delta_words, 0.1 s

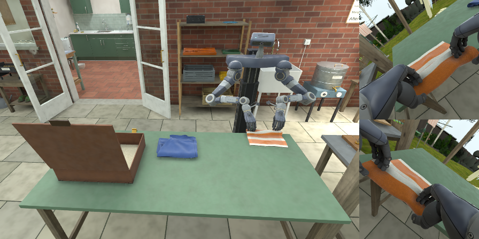R 581 911 1334, 15 99 -7, 10 -9 -99, 34, tips 15 22 124, 21 71 126, 4 71 125, -12 72 121, -28 74 109. L 750 896 1322, -16 99 -6, 21 9 97, 30, tips 15 -25 124, 21 -69 125, 4 -69 125, -12 -69 122, -27 -72 110. Base. Camera 1744, -1 52 85, 100 2 0

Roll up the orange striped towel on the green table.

R down 1 tipaway 0 close 1t500500500i500500499m500500500r501500500l500500500 L left 2 down 12 away 2 tipaway 1 open 4t500503500i500499500m500497500r500498500l500499500 B500500500
